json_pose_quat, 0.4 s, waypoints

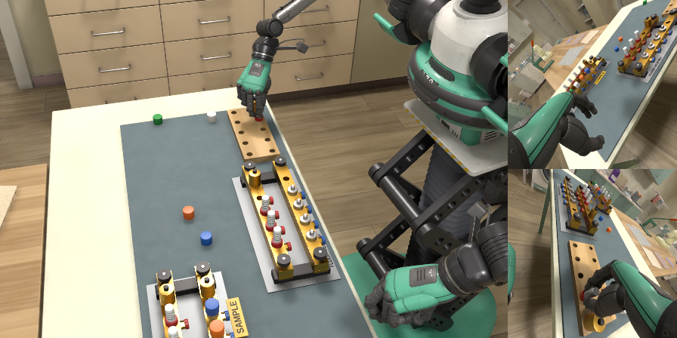R 372 -357 54, 0 1 -100, 69 72 1, 10, tips 15 32 125, 24 57 126, 6 58 126, -10 40 66, -21 39 60. L 417 419 170, 0 -1 -100, -85 53 0, 42, tips 15 -18 124, 24 -75 126, 6 -75 125, -9 -40 66, -21 -39 60. Base. Camera 821 857 945, -26 -72 -65, -94 34 0
{"right": {"position": [0.372, -0.357, 0.054], "rotation": [0.000, -0.374, -0.927, -0.005], "gripper": 0.010, "thumb": [0.015, 0.032, 0.125], "index": [0.024, 0.057, 0.126], "middle": [0.006, 0.058, 0.126], "ring": [-0.010, 0.040, 0.066], "little": [-0.021, 0.039, 0.060]}, "left": {"position": [0.417, 0.419, 0.170], "rotation": [0.002, 0.487, -0.873, 0.003], "gripper": 0.042, "thumb": [0.015, -0.018, 0.124], "index": [0.024, -0.075, 0.126], "middle": [0.006, -0.075, 0.125], "ring": [-0.009, -0.040, 0.066], "little": [-0.021, -0.039, 0.060]}, "base": [0.000, 0.000, 0.000]}

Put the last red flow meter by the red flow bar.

{"right": {"position": [0.373, -0.353, 0.085], "gripper": 0.000, "thumb": [0.017, 0.049, 0.119], "index": [0.022, 0.048, 0.123], "middle": [0.005, 0.050, 0.121], "ring": [-0.010, 0.040, 0.061], "little": [-0.020, 0.039, 0.056]}, "left": {"gripper": 0.041, "index": [0.023, -0.074, 0.126]}}
